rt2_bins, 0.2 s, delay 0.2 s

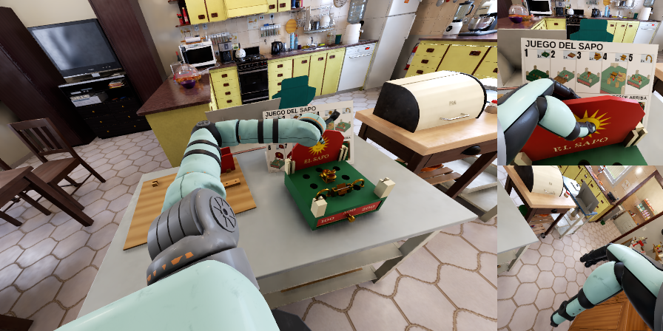R 444 -120 534, 0 0 -100, 100 0 0, 81, tips 13 -10 103, 18 89 104, 3 90 105. L 544 472 220, 71 -9 -70, -6 -100 7, 20, tips 12 -22 105, 17 -54 105, 3 -55 105. Base. Head 64 36. Camera 99 80 575, 27 72 -63, 89 -44 -12

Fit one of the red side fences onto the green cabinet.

0 128 128 128 128 128 128 0 128 128 128 128 128 128 128 128 128 128 128 130 128 128 128 172 128 128 128 128 128 128 128 128 128 128 128 128 128 128
